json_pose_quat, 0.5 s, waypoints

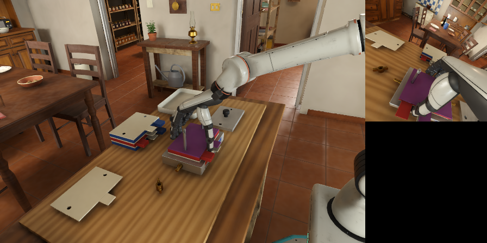R 598 33 89, 1 17 -99, 100 -9 -1, 125, tips 22 -5 177, 30 140 179, 6 142 178, -18 141 172, -39 142 148. Base. Camera 302 627 566, 41 -75 -52, -89 -46 -5
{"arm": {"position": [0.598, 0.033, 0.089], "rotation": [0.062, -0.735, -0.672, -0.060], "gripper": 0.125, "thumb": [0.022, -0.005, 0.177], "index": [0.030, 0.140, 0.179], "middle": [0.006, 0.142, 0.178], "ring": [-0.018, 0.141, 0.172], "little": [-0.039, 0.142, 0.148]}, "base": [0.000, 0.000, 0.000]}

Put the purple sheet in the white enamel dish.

{"arm": {"position": [0.598, 0.034, 0.085], "rotation": [0.061, -0.738, -0.670, -0.061], "gripper": 0.103, "thumb": [0.022, 0.008, 0.178], "index": [0.030, 0.134, 0.179], "middle": [0.006, 0.136, 0.178], "ring": [-0.018, 0.136, 0.173], "little": [-0.039, 0.136, 0.152]}}
